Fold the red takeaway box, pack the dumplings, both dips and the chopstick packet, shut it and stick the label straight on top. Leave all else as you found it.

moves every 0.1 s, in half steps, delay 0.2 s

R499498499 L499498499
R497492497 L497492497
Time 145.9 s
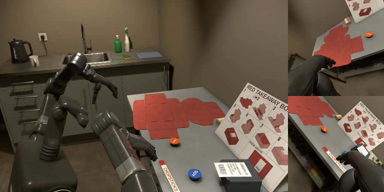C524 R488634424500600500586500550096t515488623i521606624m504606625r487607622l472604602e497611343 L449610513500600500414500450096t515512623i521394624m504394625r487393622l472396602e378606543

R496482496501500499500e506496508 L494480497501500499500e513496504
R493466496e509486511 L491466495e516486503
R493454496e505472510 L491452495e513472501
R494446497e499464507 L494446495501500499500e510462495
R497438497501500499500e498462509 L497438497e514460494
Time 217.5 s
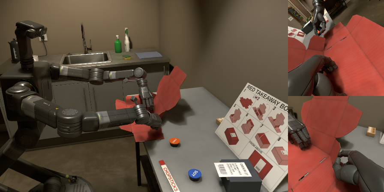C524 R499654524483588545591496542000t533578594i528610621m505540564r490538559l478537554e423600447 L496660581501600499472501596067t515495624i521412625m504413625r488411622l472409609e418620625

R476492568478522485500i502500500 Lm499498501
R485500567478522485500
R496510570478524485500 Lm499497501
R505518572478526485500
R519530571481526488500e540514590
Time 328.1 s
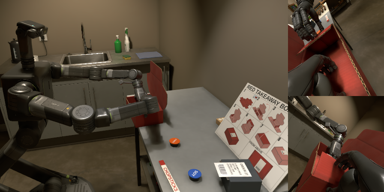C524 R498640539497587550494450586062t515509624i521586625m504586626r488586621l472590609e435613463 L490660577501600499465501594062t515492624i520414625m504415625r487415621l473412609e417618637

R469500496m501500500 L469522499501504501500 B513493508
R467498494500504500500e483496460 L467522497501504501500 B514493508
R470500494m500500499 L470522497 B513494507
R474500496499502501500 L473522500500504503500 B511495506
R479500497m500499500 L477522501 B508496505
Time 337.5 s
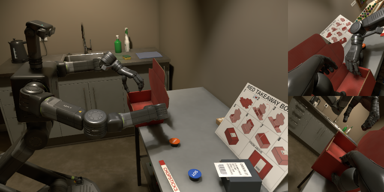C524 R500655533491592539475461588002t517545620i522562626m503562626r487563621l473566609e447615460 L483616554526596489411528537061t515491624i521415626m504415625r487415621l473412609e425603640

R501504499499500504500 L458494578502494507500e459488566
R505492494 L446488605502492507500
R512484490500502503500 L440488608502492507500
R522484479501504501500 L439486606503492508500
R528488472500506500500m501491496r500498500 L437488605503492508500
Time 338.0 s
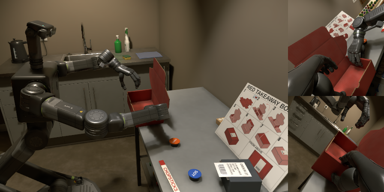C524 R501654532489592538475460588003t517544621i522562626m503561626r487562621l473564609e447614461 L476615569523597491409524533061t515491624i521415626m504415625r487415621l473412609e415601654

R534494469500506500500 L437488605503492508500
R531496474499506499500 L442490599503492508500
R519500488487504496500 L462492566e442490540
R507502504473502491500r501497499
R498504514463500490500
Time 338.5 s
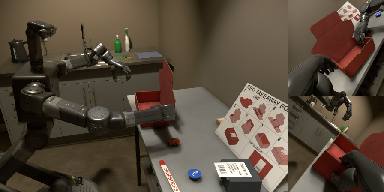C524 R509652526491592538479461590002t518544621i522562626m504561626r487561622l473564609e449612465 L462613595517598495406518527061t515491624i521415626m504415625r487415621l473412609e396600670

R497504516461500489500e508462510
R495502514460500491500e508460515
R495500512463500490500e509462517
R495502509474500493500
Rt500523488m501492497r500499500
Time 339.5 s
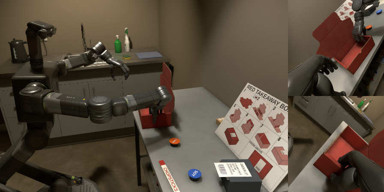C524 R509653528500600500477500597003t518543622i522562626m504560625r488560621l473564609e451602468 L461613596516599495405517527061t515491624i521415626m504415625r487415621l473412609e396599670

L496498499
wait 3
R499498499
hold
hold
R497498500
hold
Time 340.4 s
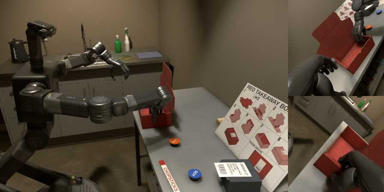C524 R509653528500600500477500597003t518543622i522562626m504560625r488560621l473564609e451602468 L461613596516599495405517527061t515491624i521415626m504415625r487415621l473412609e396599670

Rt500517492i499488496m500495498
Rt500504498i500497499m500499499 L497498500
Rt500499500i500501500m500501500r500501500l500501500
Rt500499500i500501500m500501500r500502500l500502500
Rt500499500i500502500m500502500r500503500l500503500
Rt500498500i500502500m500503500r500503500l500503500
Rt499491501i500506500m500506500r500507500l500507500
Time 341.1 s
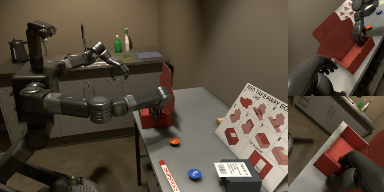C524 R509653528500600500477500597008t518540622i522564626m504562626r488562621l473565609e451602468 L460613596516599495405517527061t515491624i521415626m504415625r487415621l473412609e396599670

Rt498487502i499506500m500506500
Ri499503500r500505500l499503500
Rt499493501i500500499
Ri500499499
Rt499498500
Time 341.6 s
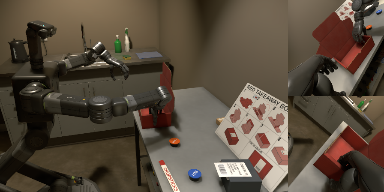C524 R509653528500600500477500597027t516527624i521569626m503569626r488569621l472571609e451602468 L460613596516599495405517527061t515491624i521415626m504415625r487415621l473412609e396599670

R499490499500502500500m501499500
R497468500500508500500
R497442503500512500500
R496426504500514500500
R496424499500516500500t500499500m500501500
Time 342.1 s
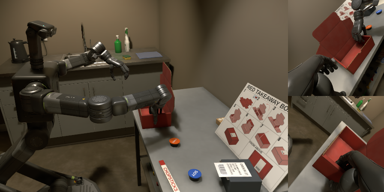C524 R509646529500600500483500598028t515526624i521569625m504568626r488569621l472571609e451600466 L461613596516599495405517527061t515491624i521415626m504415625r487415621l473412609e396599670

R497432486500516494500e489462471
R498448466498516487500t500498500i500501500m500502499r500502500l500502500
R502470432496514478500
R505490405496514469500t500497500i500503500m500502500r500503500l500503500
R509500389497514465500i500502500
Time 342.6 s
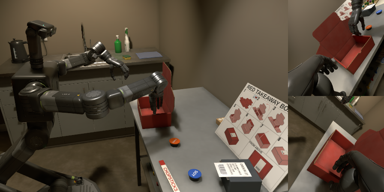C524 R510634522508600498495502600031t515524624i521570625m504570625r488571621l472573609e447592456 L460613596516599495405517527061t515491624i521415626m504415625r487415621l473412609e396599670

R509500386495514463500t500497500i500503500m500503500r500502500l500502500e436500404
R507500388494514465500
R508500391493514464500t500497500i500502500m500503500r500502500l500502500
R509504392493514464500t500498500
R509502392495514463500t500498500i500503500m500502500r500503500l500503500
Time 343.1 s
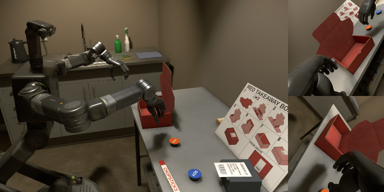C524 R513634492540591490510507599039t515520624i521573625m504574625r488574621l472576609e431593434 L460613596516599495405517527061t515491624i521415626m504415625r487415621l473412609e395599670

R508502391495514463500i500502500
R507502401494512468500
R504500442496506480500
hold
hold
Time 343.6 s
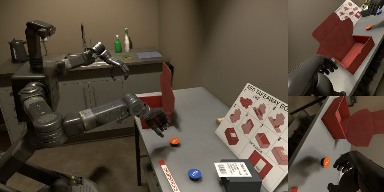C524 R516635470559579482520507598042t515519624i521576625m504575625r488576621l472578609e416597421 L460613595516599495405517527061t515491624i521415626m504415625r487415621l473412609e395599670

hold
hold
B504497505
B512490516
B523482531
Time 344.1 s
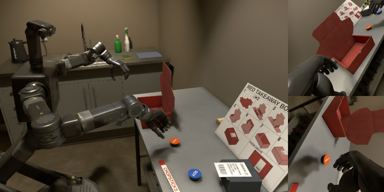C524 R516635471559579482520507598042t515519624i521576625m504575625r488576621l472578609e417597421 L460613596516599495405517527061t515491624i521415626m504415625r487415621l473412609e396599670

B534474545
B543468556
B549464563
B552463567
B552463567
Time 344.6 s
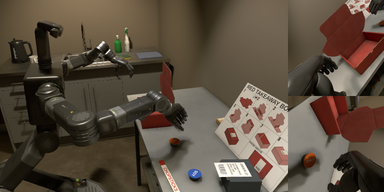C524 R547635489561579493503507600042t515519624i521576625m504575625r488576621l472578609e457597424 L471613603517599498402517511061t515491624i521415626m504415625r487415621l473412609e395599666

B549465564
R494494503 B544468557
B535474547
B525481533
B513490518
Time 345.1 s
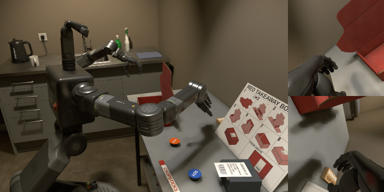C524 R582635521561579506482507598042t515519624i521576625m504575625r488576621l472578609e508597437 L484613616517599502402517490061t515491624i521415626m504415625r487415621l473412609e394599661

hold
hold
hold
hold
hold
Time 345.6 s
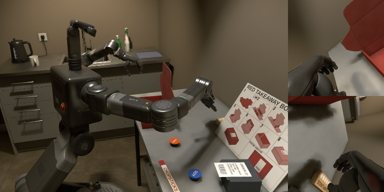C524 R585634526561578508479507597042t515519624i521576625m504575625r488576621l472578609e514597440 L483612618517598502402518487061t515491624i521415626m504415625r487415621l473412609e394599660

hold
hold
hold
hold
Rt500496501i500505501m500502501r500499500
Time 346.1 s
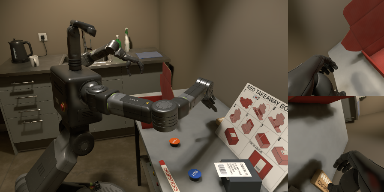C524 R586635526561579508479507597042t515519624i521576625m504575625r488576621l472578609e515597440 L484613618517599502402517487061t515491624i521415626m504415625r487415621l473412609e395599660

Rt500487502i501512502m500510502r500488496l501493500
Rt500478501i502522501m501520502r501468476l504473491
Rt501477499i502522499m502526500r502466456l507461470
Rt501482497m502521498r501480457l505471455 L497498500
Ri501508498r501495473l502489463
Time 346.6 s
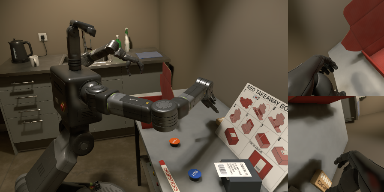C524 R586635526561579508479507597084t515497626i523598627m505595627r489545597l477550598e515597440 L484613618517599502402517487061t515491624i521415626m504415625r487415621l473412609e395599660

Rr501500488l500499483
Rl501500497
R501500501t500502501i500498501m500497500r500500496l500501497
R514506505t500504501i500496501m500498500l500501497
R530514508t500510503i500493502m500495501r500500497l500500497
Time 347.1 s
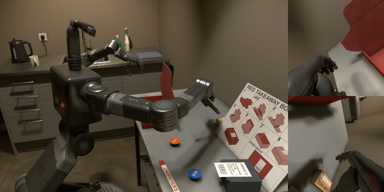C524 R586635526561579508479507597096t515489623i524604625m506605625r490540567l479539561e515597441 L484613618517599502402517487061t515491624i521415626m504415625r487415621l473412609e395599660

R539518511t500504501i500497500m500496500r500500499l500500499
R540518512t500506501i500502499m500497500
R540518512t500515502i500499500m500493500r500501498l500501498
R542518511t500501499i500504498m500496500r500500501l500500501
R539516511i500499498m500495500
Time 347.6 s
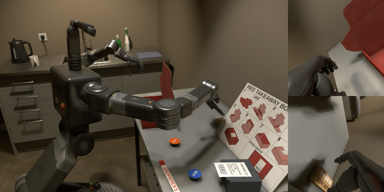C524 R597640529561579508478507597077t515503627i523593628m506598626r490540564l478540558e519599448 L484613618517599502402517487061t515491624i521415626m504415625r487415621l473412609e395599660

R539518511t499495498i501499498m500495500
R540518512500498497500t500501499
R539518511t500505500i500500499m500495500
R523510507t500504500i500498500
Rt500503501i500499500l501500499
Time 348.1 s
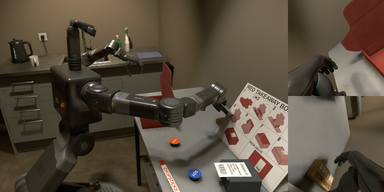C524 R607645532561578509478507597075t515502624i524592626m506591625r490540566l478539560e523602457 L484613618517599502402517487061t515491624i521415626m504415625r487415621l473412609e395599660

Rt500511500i500495500m500495499r500501498l501500498
Rt500502500i500498500m500499500r500501500l501500500
Rt500505500m500497500r500500499l500500499
Rt500496499m500502500r500500501l500500501
hold
R500496500m500502500
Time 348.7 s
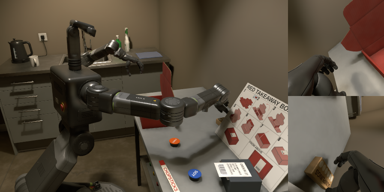C524 R607646532562578508478507597065t515508625i524589626m506587625r490540565l479539559e524602459 L484613618517599502402517487061t515491624i521415626m504415625r487415621l473412609e395599660

Rt500498500
hold
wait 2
R506518503
R514536505
R516546506e507518528
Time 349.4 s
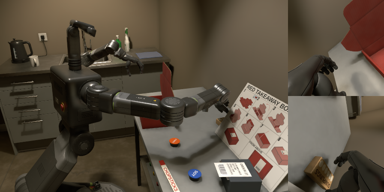C524 R608646532562578509478507597070t515504624i524589626m506589625r490540566l479539560e524603459 L484613618517599502402517487061t515491624i521415626m504415625r487415621l473412609e395599660

R512538505e505512521
R506532503
R499528501
R497514500
R497504500
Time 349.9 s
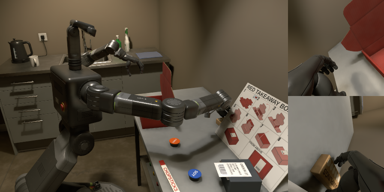C524 R611657533561578508478507597070t515504624i524589626m506589625r490540566l479539560e525607464 L484613618517599502402517487061t515491624i521415626m504415625r487415621l473412609e395599660

hold
Rt500504500i500499499m500497500
Rt500506500i500497499m500495500
Rt500506500i500496500m500495500
Rt500505500i500494500m500495500
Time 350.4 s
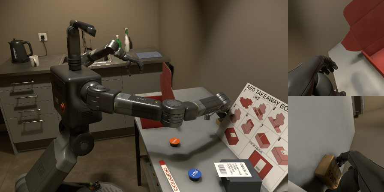C524 R611658533562578508478507597065t515507624i524587625m506587625r490540566l479539560e525607464 L484613618517599502402517487061t515491624i521415626m504415625r487415621l473412609e394599660

Rt500505500i500494500m500495500
Rt500504500i500495500m500495500
Rt500504500i500495500m500495500
Rt500503500i500499500m500499500
Rt500508500i500498500m500498500r500500498l500500498
Rt500512499i500496500m500496499r500500497
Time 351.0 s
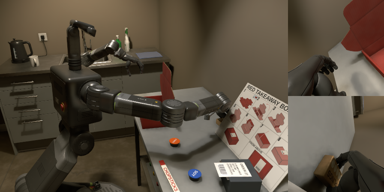C524 R611658533562578508478507597053t515512624i524581625m506581626r490540566l479539559e525607464 L484613618517599502402517487061t515491624i521415626m504415625r487415621l473412609e394599660

R497494500l501500497
R493478499t501512499i499493500m500493499r500500497
R487458496r500500497l501501497
R474432493i499493499r500500497
R457420488r500500497l500500498
R434422480t500512498r500500497l500500498
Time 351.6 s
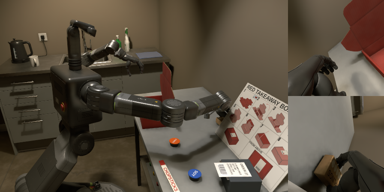C524 R610653532562578508478507597051t516514625i524580626m506580626r490540561l479540555e524604461 L485613618517599502402517487061t515491624i521415626m504415625r487415621l473412609e394599660

R414434476
R401442472r500501498l500501498e459470417
R402446474
R433464482
Rt499512499r499501499l500501499
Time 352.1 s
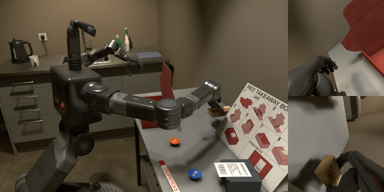C524 R589635526562578508478507597051t516513624i524580625m506580626r491541557l479541552e516597442 L484613618517599502402517487061t515491624i521415626m504415625r487415621l473412609e395599660

hold
hold
Rr500501499
B496503499
B487510496
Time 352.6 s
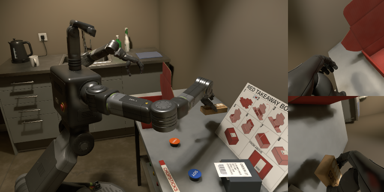C524 R586634526562578508478507597051t515513624i524580625m506580626r490542556l478542551e514597440 L485613618517599502402517487061t515491624i521415626m504415625r487415621l473412609e395599660

B475518493
B470522491
B474519493
B486511495
B494505492
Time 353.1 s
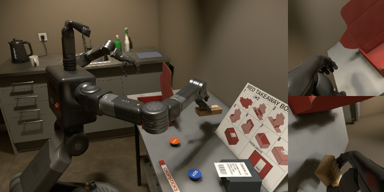C524 R572633522562578507480507598051t515513624i524580625m506580626r490542556l478542551e498596437 L473612617517598502402517488061t515491624i521415626m504415625r487415621l473412609e383599661

B495505480
B490510464
B484515449
B479519437
B477522430
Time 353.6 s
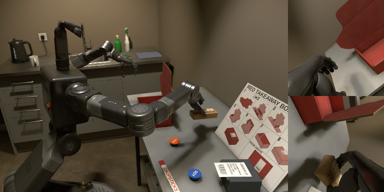C524 R565635506562579501489507599051t515513624i524580625m506580626r490542556l478542551e483597429 L476613610516599500401516498061t515491624i521415626m504415625r487415621l473412609e390599662

Rt501513499r500501500 B476523427
B477523429
B479521433
B482518440
B485514452
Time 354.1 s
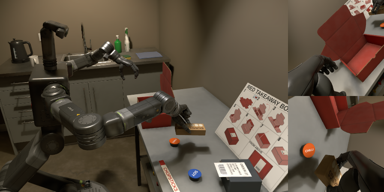C524 R539634472561578487512507599051t515513624i524580625m506580626r490543556l478542551e439597415 L476613593517599496404517521061t515491624i521415626m504415625r487415621l473412609e408599663

B489510467
B495505484
hold
hold
hold
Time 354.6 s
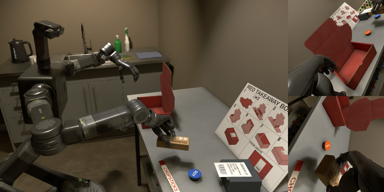C524 R522633455559578479525507597051t516513624i524580625m506580626r490543556l478542551e420597412 L475613584516598494407517533061t515491624i521415626m504415625r487415621l473412609e416599662

hold
hold
hold
hold
hold
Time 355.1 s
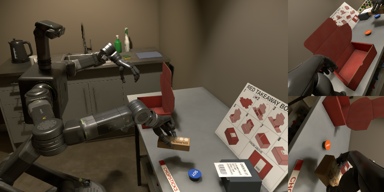C524 R523634455559578479525507597051t516513624i524580625m506580626r490543556l478542551e421597411 L476613583516599494407517533061t515491624i521415626m504415625r487415621l473412609e416599662

R492496547500514500500 L521494516487494502500t500499500i500499500l500501500
R487492591500530500500 L543488533475488507500i500502500m500501500r500501500
R482490624500538500500 L557484547466484507500t500495500i500501500
R483490623499538499500 L557484547466486507500t500499500m500502500l500501500
R485492621500538500500 L557486544466486507500t500497500i500501500m500501500
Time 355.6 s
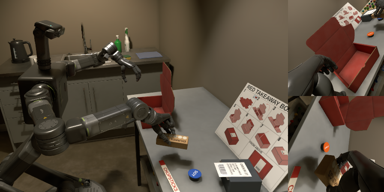C524 R522633465555578472537507593051t516513624i524580625m506580626r490543556l478542551e426595414 L482611587514598485405517527060t515491624i521415626m504415625r487415621l473413609e414601663

R486490617501540499500e580486567 L557484541466484507500t500501500i500502500m500502500r500501500l499501500
R486490617501540499500e585484582 L556484543466484507500t500496500i500501500m500501500
R484492615501540499500e585484596 L554484541468484506500t500500501i500502500m500502500r500502500l500501500
R484492618500538500500e583486608 L556486543469484507500t500501500m500501500
R483494617500538500500e578486622 L556488540468484509500t500501500i500502500m500501500l500501500
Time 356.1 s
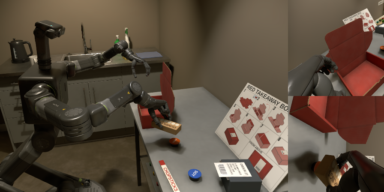C524 R518632497542578454567507574051t516513624i524580625m506580626r490543556l478542551e445592432 L498608597510590457401515508054t515487624i521417626m504418625r487417621l472415610e413604664

R486492617500538500500e570490634 L556486540466484507500
R484494615500540500500e558488642 L556486540466484507500r500501500l500501500
R484492615500540500500 L556486540468484506500t500495500i500502500m500502500
R484492615501538499500 L554486538469484507500t500498500r500502500
R486494614501538499500 L554488538469484507500t500496500i500502500l500501500
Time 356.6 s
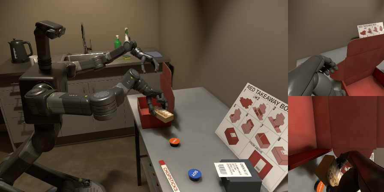C524 R515631522526578444586507551051t516513624i524580625m506580626r490543556l478542551e461589464 L511605606511577437401508493054t515488624i521419626m504418625r487418621l473416610e417607661

R487492612500538500500 L553486534469486507500t500501500i501500500
R487492612500538500500 L534490520480490504500
R487494607500536500500e474500660 L512494505
R486506593501530499500e466504639
R491522570500524497500e461510611 L496496496500500500500i499500500
